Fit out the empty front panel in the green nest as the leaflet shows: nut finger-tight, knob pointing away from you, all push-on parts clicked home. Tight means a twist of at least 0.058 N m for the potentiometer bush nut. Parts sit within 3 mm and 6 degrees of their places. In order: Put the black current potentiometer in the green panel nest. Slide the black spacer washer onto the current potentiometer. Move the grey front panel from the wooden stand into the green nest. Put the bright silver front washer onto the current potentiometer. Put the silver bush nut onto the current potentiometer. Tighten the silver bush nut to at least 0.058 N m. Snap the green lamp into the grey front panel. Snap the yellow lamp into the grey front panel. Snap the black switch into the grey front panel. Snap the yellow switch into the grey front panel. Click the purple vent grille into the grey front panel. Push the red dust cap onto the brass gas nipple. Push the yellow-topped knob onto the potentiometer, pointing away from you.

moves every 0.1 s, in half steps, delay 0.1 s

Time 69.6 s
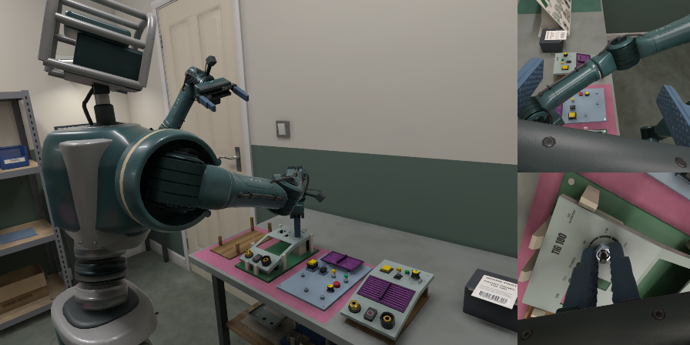C513 R529619516498600500482499402013e514557443 L482502503557543431419518445110e406538544

R500500500498610499500
R500500500500610500500e500502500
R500500500500610500500
R500498500500610500500
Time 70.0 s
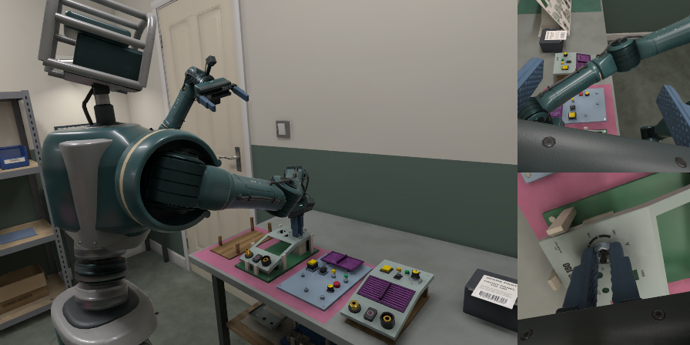C513 R529619516499600499417499444013e513558444 L482502503557543431419519445110e407538544

R500498500498610499500
R500498500500610500500
R498500499500610500500
R500500500500610500500
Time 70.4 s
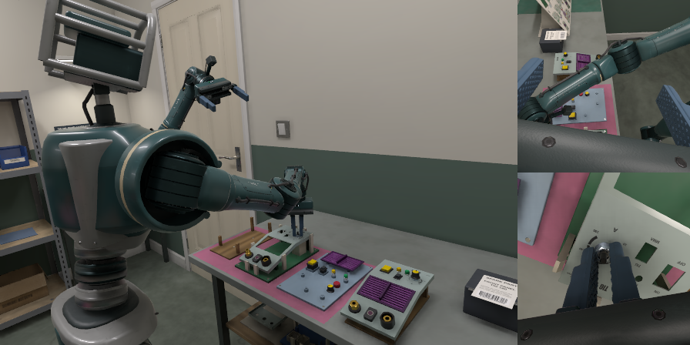C513 R529619516499600499402499520013e512560444 L482502503557543431419518445110e407538544

R499498502500610500500
R499498502500610500500e498502499
R499498502501610498500
R499498502501610498500
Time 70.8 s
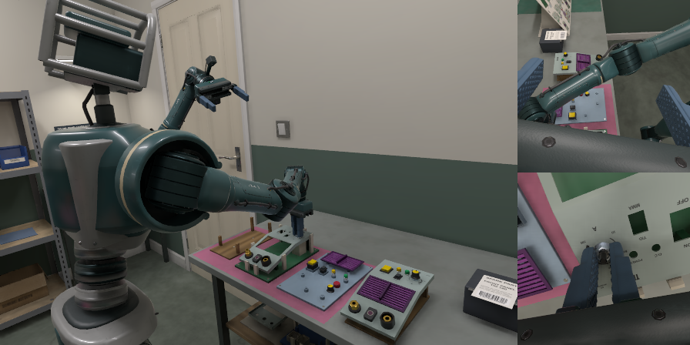C513 R529619516499600499446500584013e511561444 L483502503557543431419519445110e407538544

R499498502500610500500
R499500502502610501500
R499500502503610500500
R499498502501610498500
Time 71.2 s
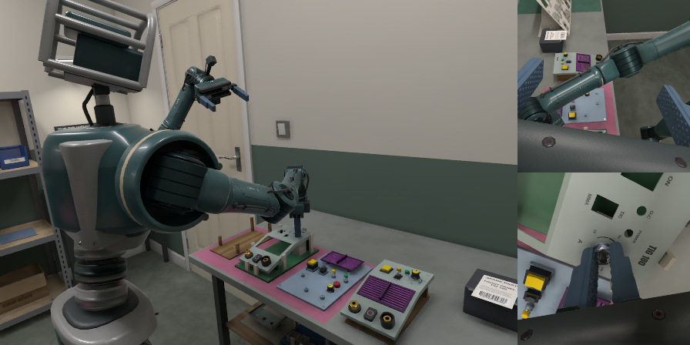C513 R529619516499600499523501597013e509562444 L482502503557543431419519445110e407538544

R500498503500610500500e495498503
R500498503502610501500
R500498503501604498510
R500498503501572498509
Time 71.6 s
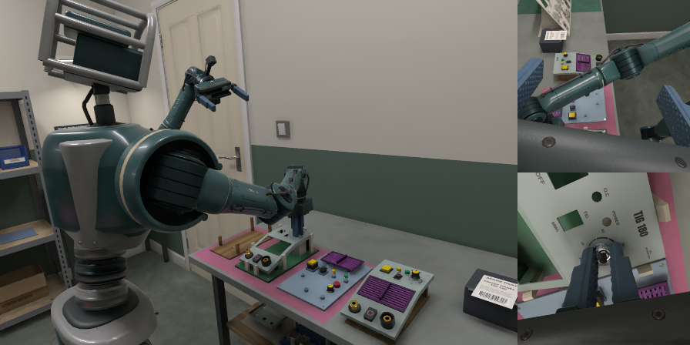C513 R529619516498600499585502552014e508563445 L482502503557543431419519445110e407538544

R502500501500528500500
R501502498500466500500
R500500500500416500500
R500500500500392500500
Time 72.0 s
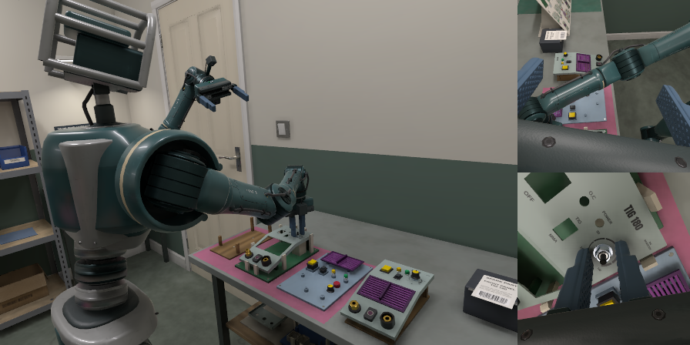C513 R529619516499600499587502549023e507564445 L482502503557543431419519445110e407538544

R500500500500388500500
R500500500502388501500
R500500500502388501500
R500500500499388502500
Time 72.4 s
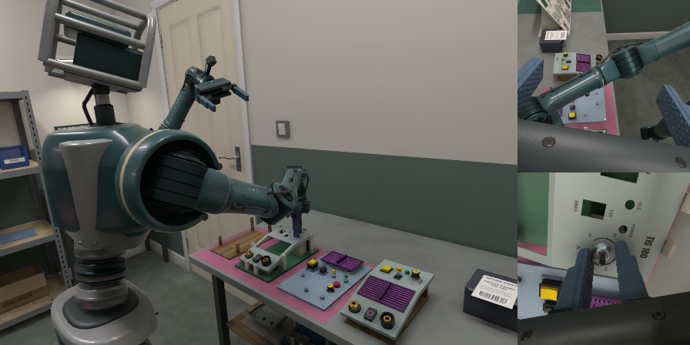C513 R529619516499600500525501597022e509563444 L482502503557543431419519445110e407538544

R498502499499386502500e511486499
R500500500500388500500
R501500498500388500500
R498500499500388500500
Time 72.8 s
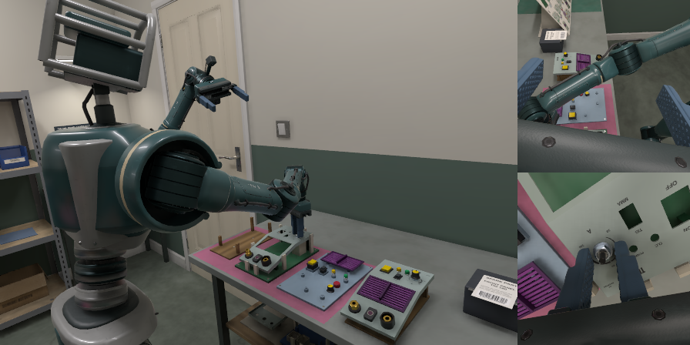C513 R529619516499600499447500585022e511561444 L482502503557543431419518445110e407538544

R500500500500388500500
R500500500500388500500
R500500500499388502500
R500500500499388502500
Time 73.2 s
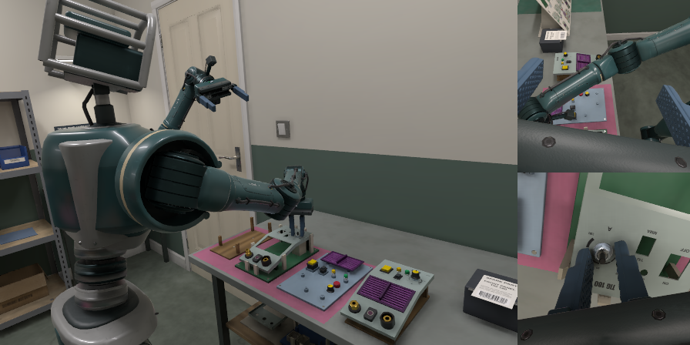C513 R529619516499600499402499519022e512560443 L482502503557543431419519445110e407538544

R499500502502388501500
R500502500502388501500
R501502498500388500500
R500500500500386500500
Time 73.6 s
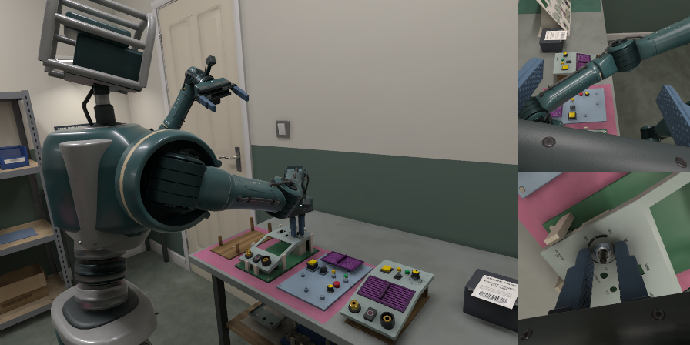C513 R529619516498600499418498442022e513559443 L482502503557543431419519445110e407538544

R499500502500386500500
R500500500500388500500e507488501
R500500500500388500500
R500498500500388500500
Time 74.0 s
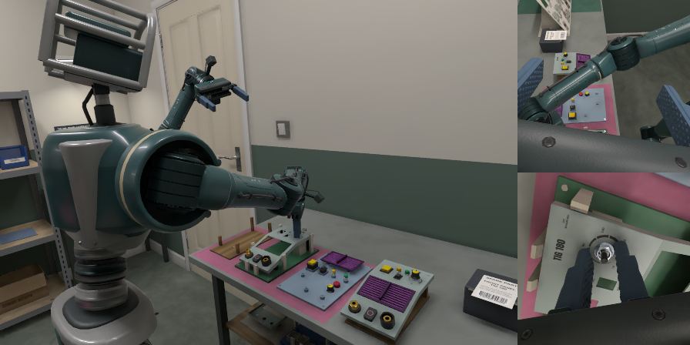C513 R529619516499600499486499401022e513558443 L482502503557543431419519445110e407538544

R500500500500388503500
R500500500500388503500
R500500500500396500500
R500500500500432500500
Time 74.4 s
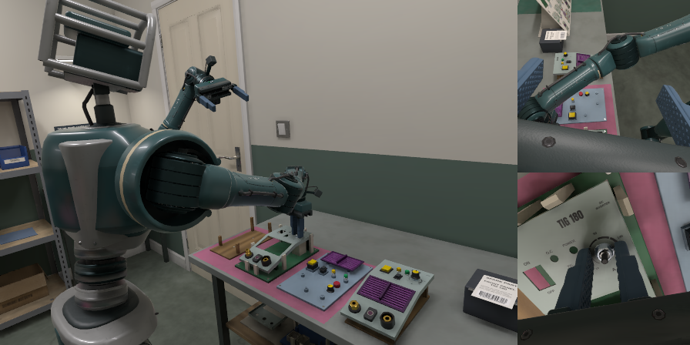C513 R529619516498600499562500422022e514556444 L482502503557543431419519445110e407538544

R500500500500474500500
hold
hold
R501502498500506500487
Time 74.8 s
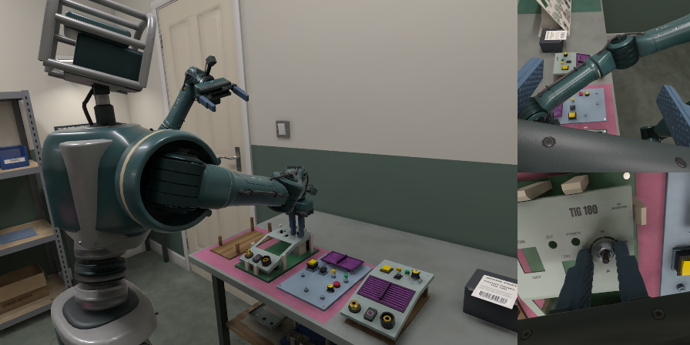C513 R529619516499600499577500436022e514556444 L482502503557543431419519445110e407538544

R501500498500518500500
R500500500500554500500
R499500502500588500500
R499500502500606500500
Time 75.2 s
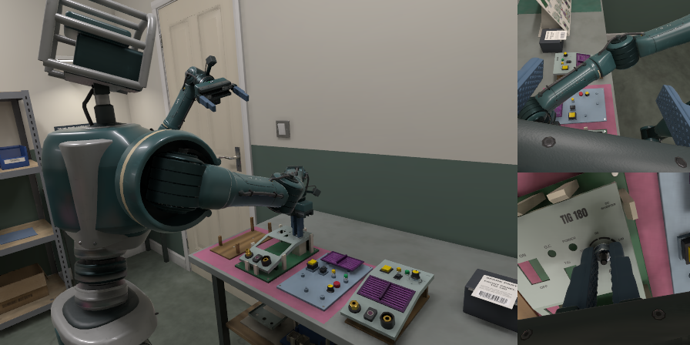C513 R529619516499600499557500418014e514556443 L483502503557543431419519445110e407538544

R499500502500610500495e500500500
R499500502500610500500
R499500502500610500500
R499498502498610499500
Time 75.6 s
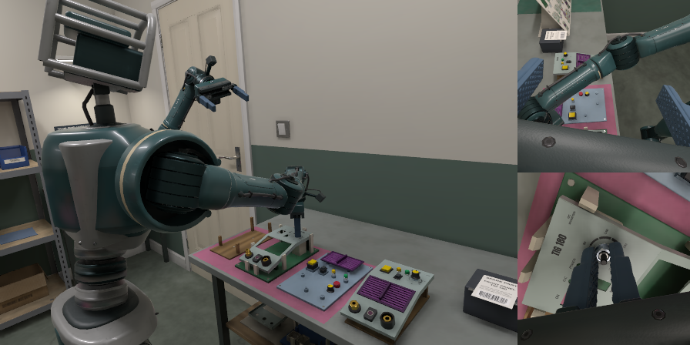C513 R529619516498600499482499402013e514557443 L482502503557543431419519445110e407538544

R499498502498610499500
R499498502501610498500
R499498502501610498500
R499498502500610500500
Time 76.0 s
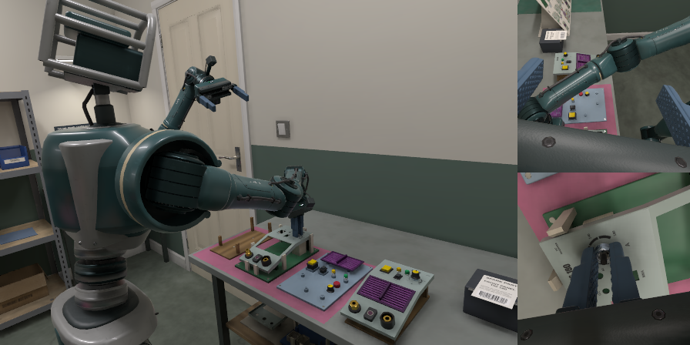C513 R529619516499600499417499444013e513559444 L483502503557543431419518445110e407538544

R499498502500610500500e499500502
R499498502500610500500
R500498500500610500500
R499498502500610500500
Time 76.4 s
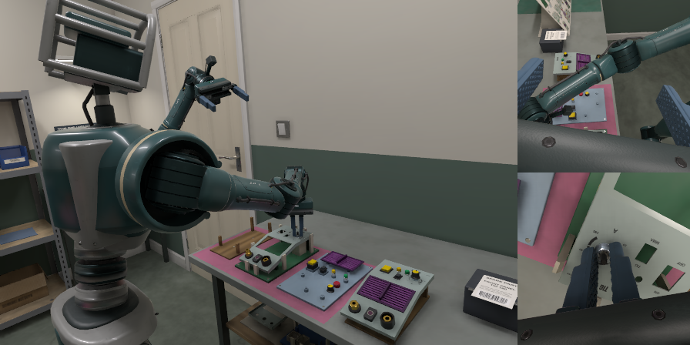C513 R529619516499600499402499521013e512559444 L483502503557544431419519445110e407538544

R499498502501610498500
R499498502501610498500
R500498500500610500500
R500498500500610500500
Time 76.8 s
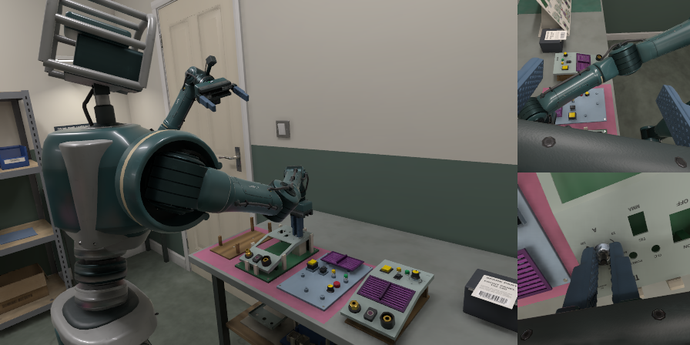C513 R529619516499600499446500584013e511561444 L483502503557543431419518445110e407538544

R500498503500610500500e496500499
R500498503501610498500
R500498503501610498500
R500498500500610500500
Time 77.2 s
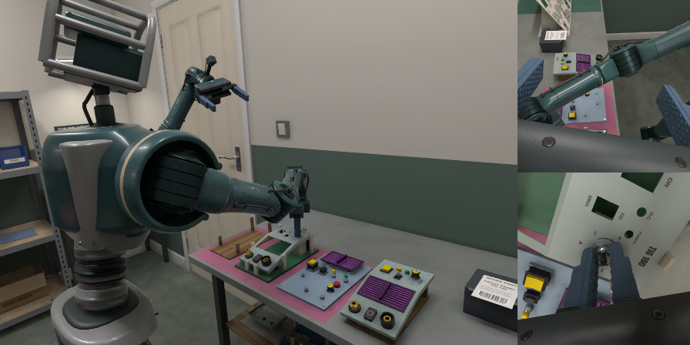C513 R529619516499600499523501597013e510562444 L483502503557543431419519445110e407538544

R500498500500610500500
R500498500500610500500
R502498501500604500510
R502498501500568500509
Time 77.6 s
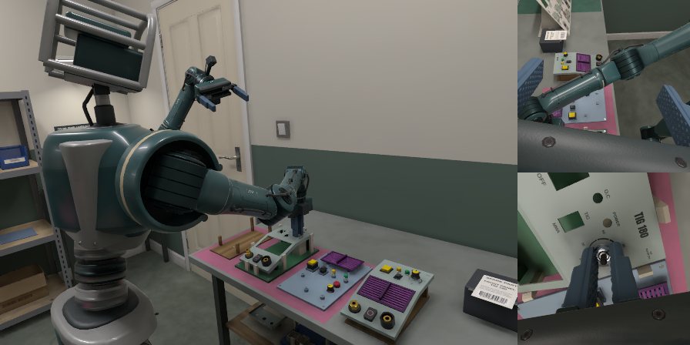C513 R529619516498600499585502552015e508564445 L482502503557543431419518445110e407538544

R500500500498530499500
hold
R500500500500504500500
R500500500500504500500
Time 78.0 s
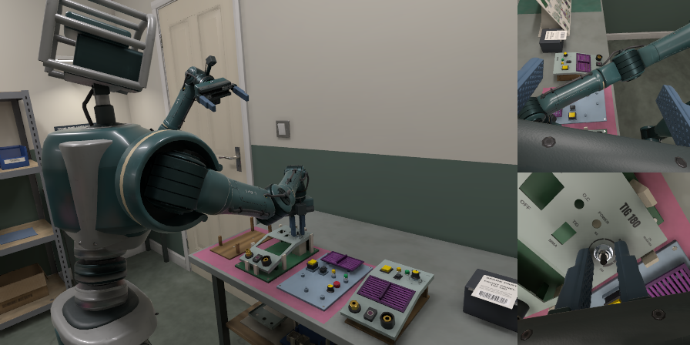C513 R529619516499600499595502532022e507564445 L482502503557543431419519445110e407538544

R500502500500498500500
R500502500500458500500e508494494
R500500500500414500500
R501498498500392500500
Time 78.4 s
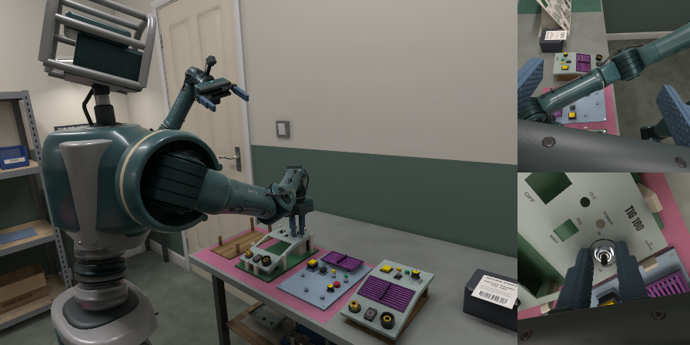C513 R529619516499600499587502549022e507564445 L482502503557543431419518445110e407538544

R498500499502388501500
R498500499502388501500
R500502500499388502500
R500500500499388502500
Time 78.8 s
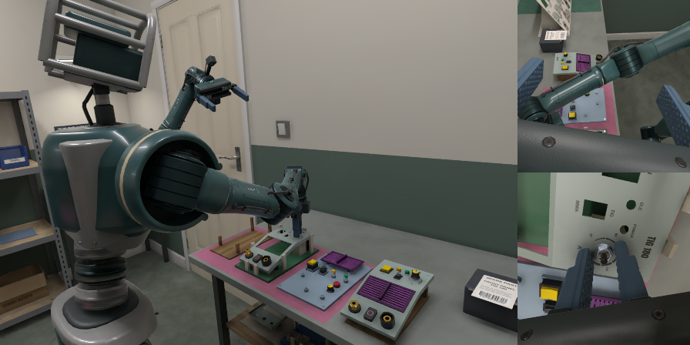C513 R529619516499600500525501597022e509563444 L482502503557543431419519445110e407538544

R500500500500388500500
R500500500500388500500
R500500500500388500500
R500500500500388500500e511488499
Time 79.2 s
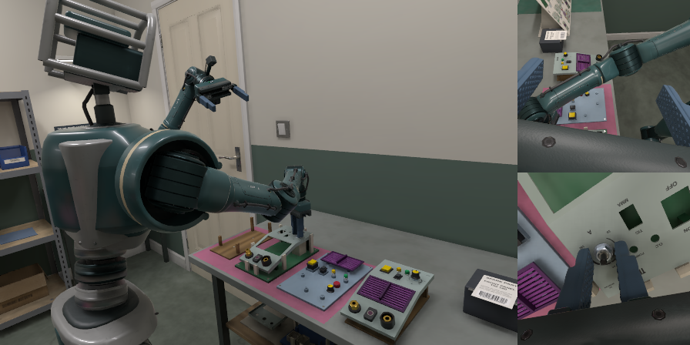C513 R529619516499600499447500585022e510562444 L482502503557543431419519445110e407538544

R500500500500388500500
R500500500499388502500
R500500500500386503500
R500500500502388501500
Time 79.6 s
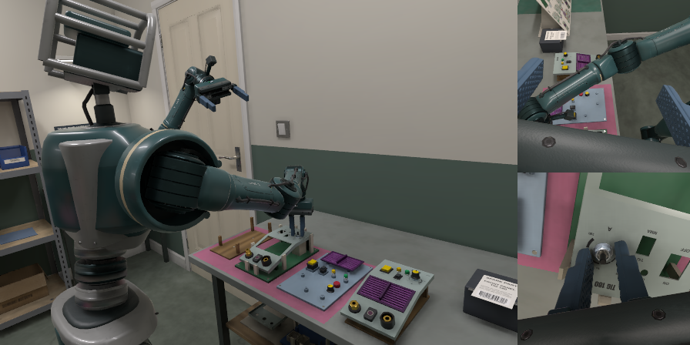C513 R529619516499600499402499519022e512560444 L482502503557543431419519445110e407538544

R498500499500388500500
R498500499500388500500
R500500500500388500500
R500500500500388500500
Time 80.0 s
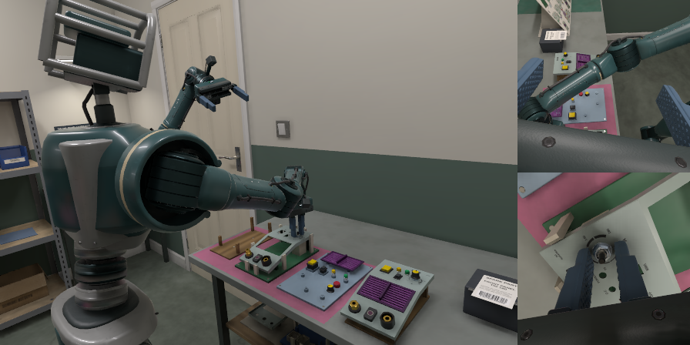C513 R529619516499600499418498442022e513559443 L482502503557543431419519445110e407538544

R500500500500386500500
R500500500499386502500
R500500500500388500500
R499500502502388501500
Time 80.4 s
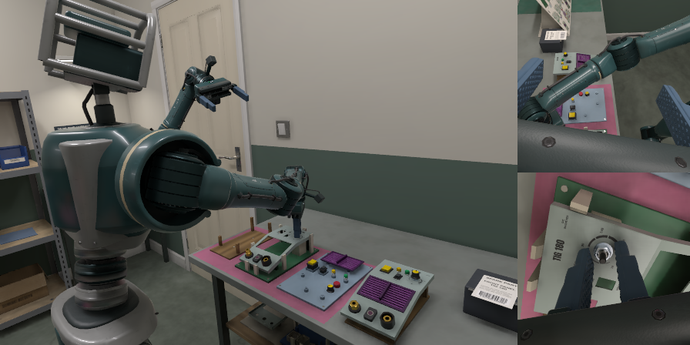C513 R529619516499600499487499401022e513558443 L482502503557543431419519445110e407538544

R500502500502388501500e508490499
R501502498500388500500
R501500498500396500500
R500500500499434502500
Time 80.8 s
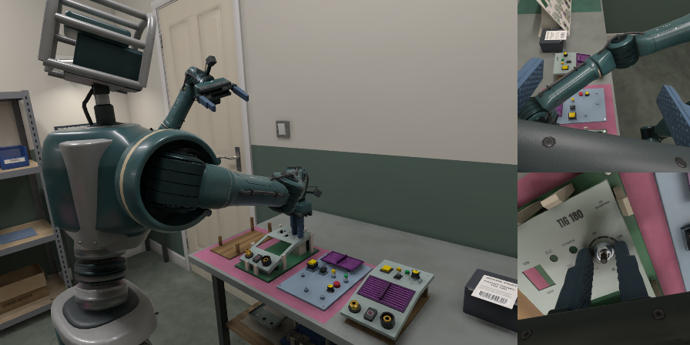C513 R529619516499600499562500422022e514556443 L482502503557543431419519445110e407538544

R500500500500474500500
hold
R500500500
R500500500500502500487
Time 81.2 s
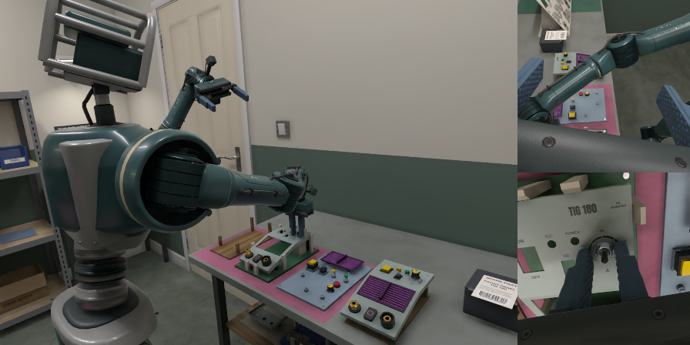C513 R529619516499600499577500436022e515556443 L482502503557543431419519445110e407538544

R500500500500506500500
R500500500500518500500
R499500502500552500500
R499500502500584500500
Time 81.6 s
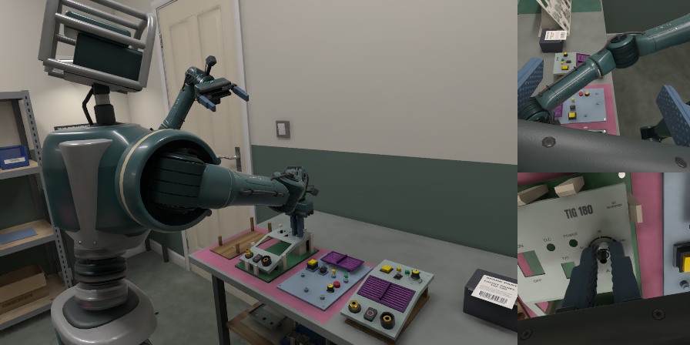C513 R529619516499600499570500429015e515556443 L482502503557543431419519445110e407538544

R500500500500490500494
hold
hold
hold
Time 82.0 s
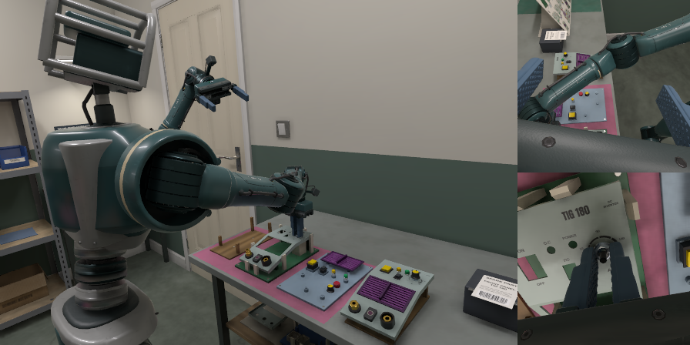C513 R529619516499600499568500427014e514556443 L482502503557543431419519445110e407538544

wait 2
R500500500500500500504
hold
R500500500500500500510
hold
R501498498501502498510
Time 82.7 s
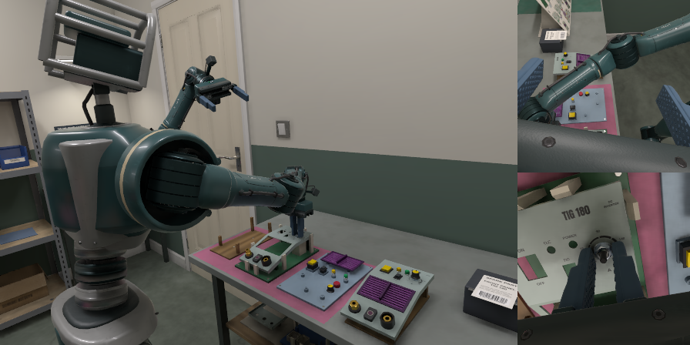C513 R529619516499600499568500427023e514556443 L482502503557543431419519445110e407538544

R508476491505502494500
R517454477510502488500
R533460452517502483500
R545486426520502480500
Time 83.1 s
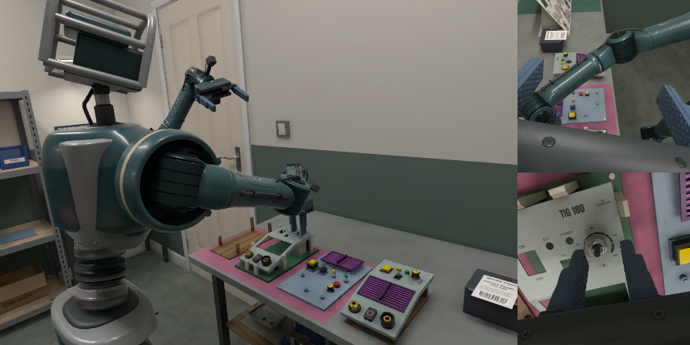C513 R531614514504600503568500426033e520557438 L482502503557543430419518445110e407538544

R554500409521502479500e570518373
R555500405521502476500
R557498404521500476500
R557500404521500476500
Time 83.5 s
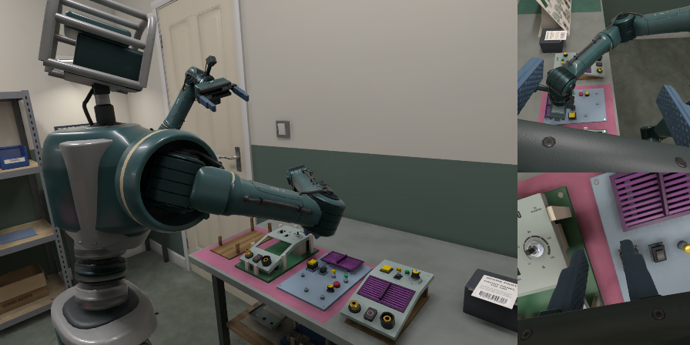C513 R542612497521596518566500425033e534560412 L483502503557543430419518445110e407538544

R557498404524502476500
R555498405524502476500
R550504417522502474500
R543514432522502474500
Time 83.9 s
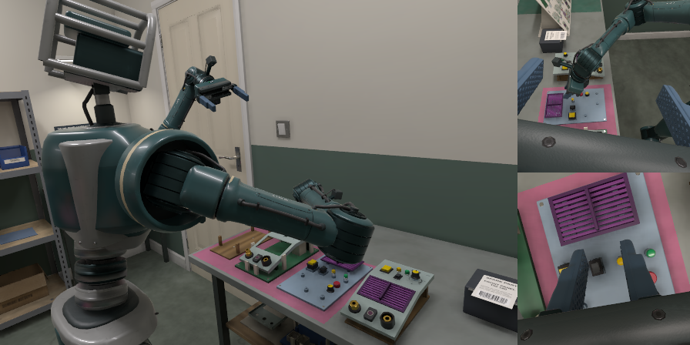C513 R554612476538587533565500424033e538560383 L482502503557543430419518445110e407538544

R530532459522502474500
R517548483521502476500
R504548498516502482500
R500532500
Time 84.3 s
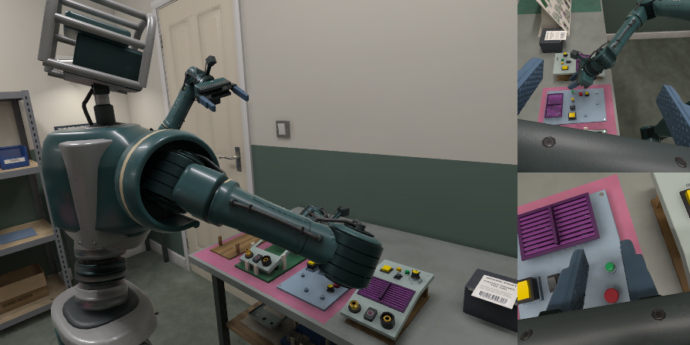C513 R561618466554572544564499423033e535562368 L482502503557543431419519445110e407538544

R500514500
hold
hold
R499518504499500502489
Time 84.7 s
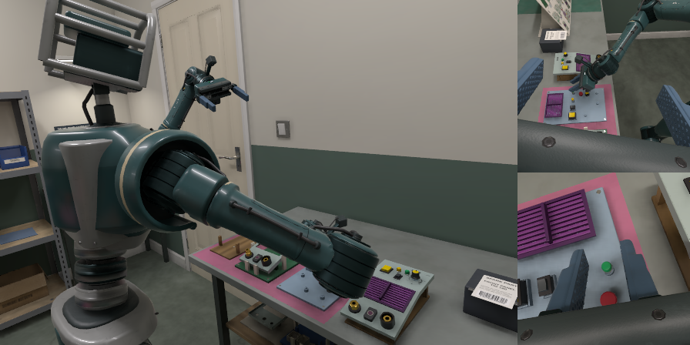C513 R561622466557568546564499423033e533565368 L482502503557543431419519445110e407538544

R499536507
R499540504
R500532500
R500516500500498500500
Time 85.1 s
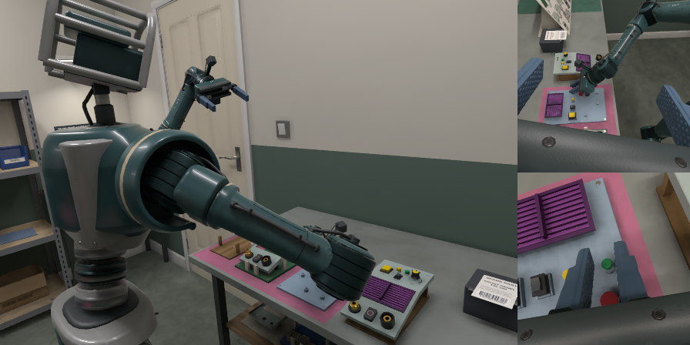C513 R560628467556569546564499423022e533567370 L482502503557543431419518445110e407538544

R500506500
hold
hold
R500500500500500500479
hold
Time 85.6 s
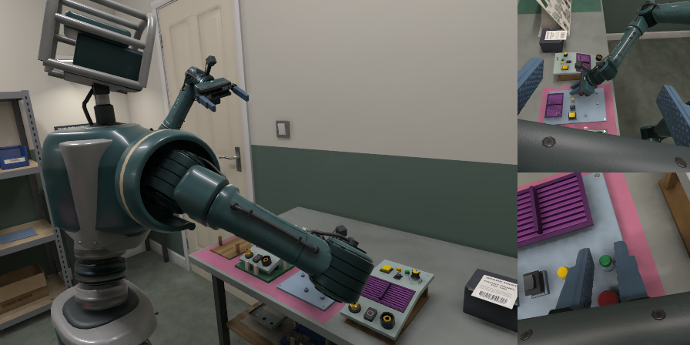C513 R560630467556569546564499423022e532568370 L482502503557543431419519445110e407538544

hold
hold
hold
hold
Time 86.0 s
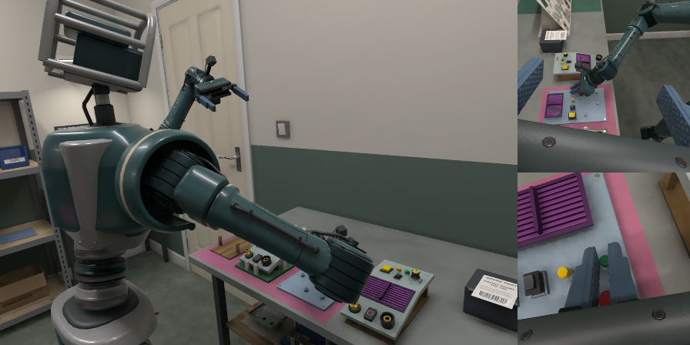C513 R560630467556569546564499423010e532568370 L482502503557543431419519445110e407538544

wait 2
R500464500500496500500
R499426502500490500500
R495404506500484500500
R488410516500478500500
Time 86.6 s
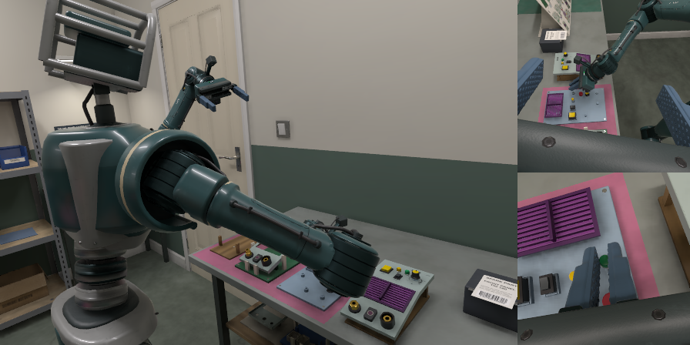C513 R560620467554569549568499426010e534564368 L482502503557543431419519445110e407538544

R478432541500474500500
R464460567500474500500
R451484587500474500500
R445496598500474500500
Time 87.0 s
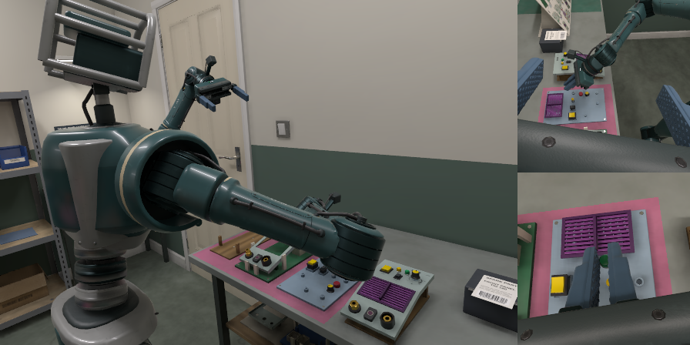C513 R555607478544569558580499440010e537559370 L482502503557543431419519445110e407538544

R444500602500474500500
R444502602500474500500
R442500601500474500500
R444500599502474501500
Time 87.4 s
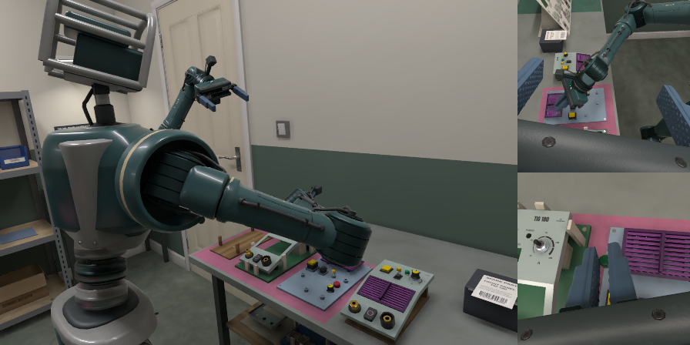C513 R543608499532569565590499456010e537562387 L482502503557544431419519445110e407538544

R445500598502474501500
R446504593500474500500
R455516577500476500500
R466528555500476500500
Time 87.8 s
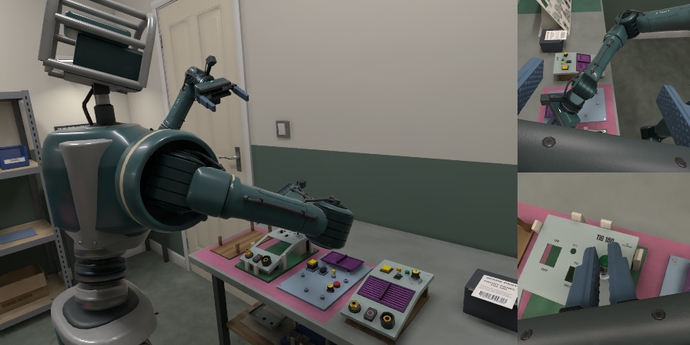C513 R532608520519569570596500474010e535563405 L482502503557544431419519445110e407538544

R482528527
R493520508500494500500
hold
R501504498
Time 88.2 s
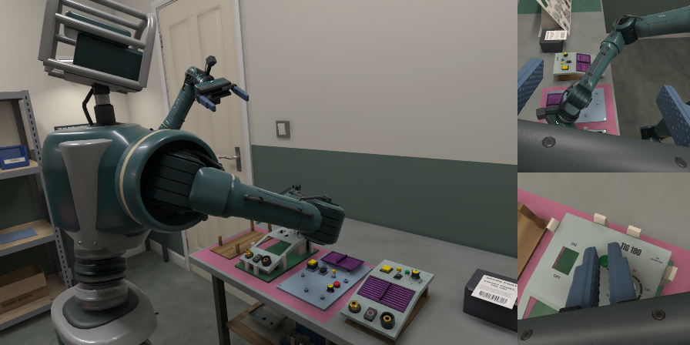C513 R528613525513569571598500482010e532564412 L482502503557544431419519445110e407538544

hold
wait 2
R500502500
R503506500
R500508500
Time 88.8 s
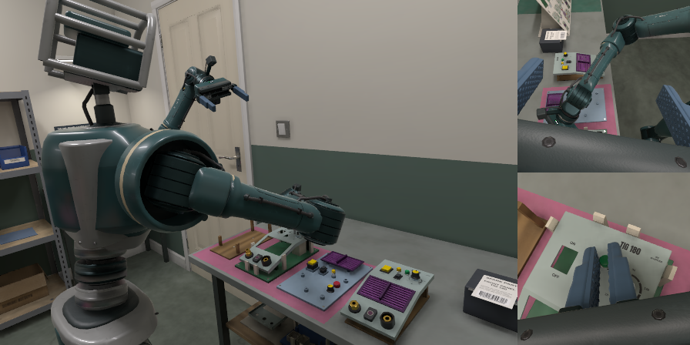C513 R528614525513569571598500482010e532564412 L482502503557543431419519445110e407538544

R500510500
R500510500
R500508500
hold
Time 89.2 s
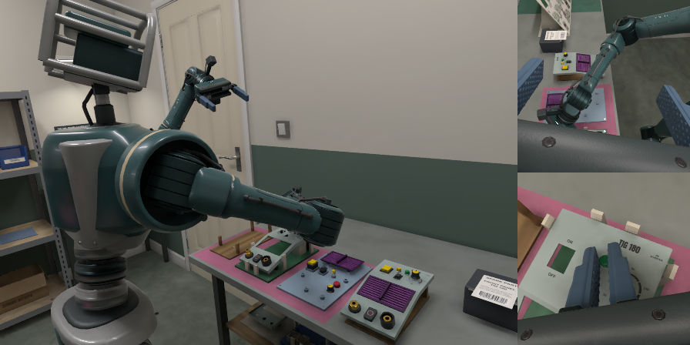C513 R529616525513569571598500482010e532565412 L482502503557543431419519445110e407538544

R500502500
hold
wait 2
R500506500
R500512500
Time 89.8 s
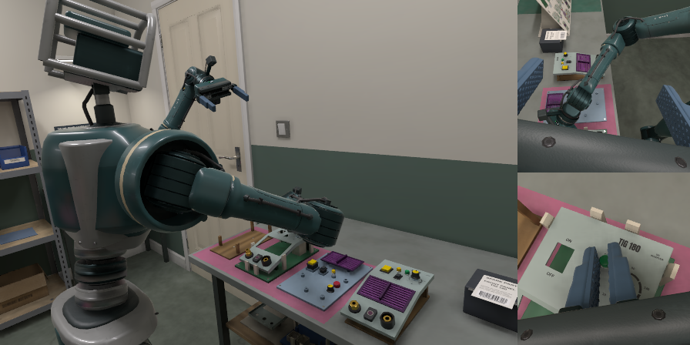C513 R529616525513569571598500482010e532565412 L482502503557543431419519445110e407538544

R498516499
R500516497
R500522497500502500500
R501528496
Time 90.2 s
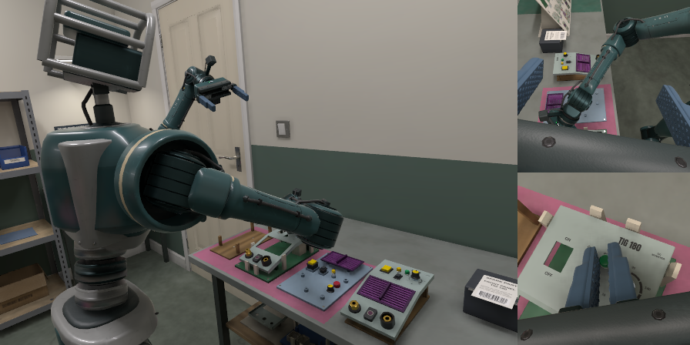C513 R529617525513568572598499482010e531566412 L482502503557543431419519445110e407538544

hold
hold
R501514498
R501504498493500502510
